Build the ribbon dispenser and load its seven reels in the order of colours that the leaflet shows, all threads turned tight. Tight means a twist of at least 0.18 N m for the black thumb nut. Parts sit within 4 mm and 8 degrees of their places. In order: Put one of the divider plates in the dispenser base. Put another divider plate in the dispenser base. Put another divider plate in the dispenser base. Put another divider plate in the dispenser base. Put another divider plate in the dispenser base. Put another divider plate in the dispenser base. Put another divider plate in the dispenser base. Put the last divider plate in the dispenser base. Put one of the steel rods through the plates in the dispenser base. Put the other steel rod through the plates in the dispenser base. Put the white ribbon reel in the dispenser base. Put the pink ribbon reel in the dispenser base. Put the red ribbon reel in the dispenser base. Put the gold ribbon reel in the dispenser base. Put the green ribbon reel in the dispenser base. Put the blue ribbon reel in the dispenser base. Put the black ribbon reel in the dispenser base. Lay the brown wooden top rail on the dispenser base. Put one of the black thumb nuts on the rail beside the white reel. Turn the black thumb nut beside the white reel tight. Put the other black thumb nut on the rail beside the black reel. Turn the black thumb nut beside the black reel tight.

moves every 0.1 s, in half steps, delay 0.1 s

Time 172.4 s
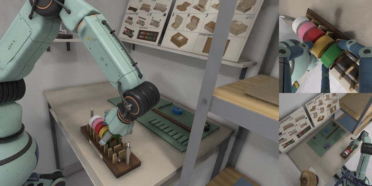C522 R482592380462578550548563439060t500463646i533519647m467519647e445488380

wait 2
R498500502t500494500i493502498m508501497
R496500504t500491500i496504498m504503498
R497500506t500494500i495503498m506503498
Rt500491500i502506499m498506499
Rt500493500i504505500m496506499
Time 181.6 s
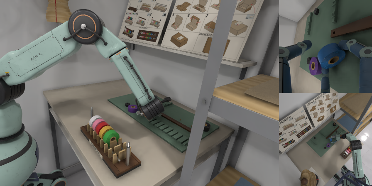C522 R521599448505545589498589455066t500457647i535521646m466520646e460505398

Ri506504500m494504500
Ri505501501m495501501
Ri503499501m497499501
R500498502490500501500
R500496506478500500500
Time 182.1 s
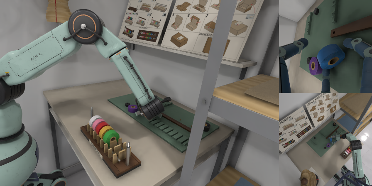C522 R521599448504546589498589454081t500452647i542525647m459525646e460505398

R499492510462500501500
R499492514450500504500
R501490512452500502500
R503492510462500501500
R500496504478502500500
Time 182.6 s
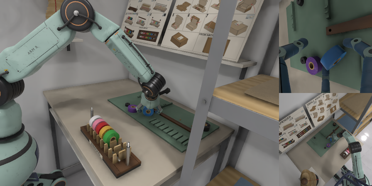C522 R521598450503575566497566425081t500452647i542524647m458525647e452496404

R500498502
hold
hold
R500498498500502500500t500510500i492495500m508495500
R500498496502504502500t500504500i495497500m505497500
R500498496t500514497i482490496m517489496
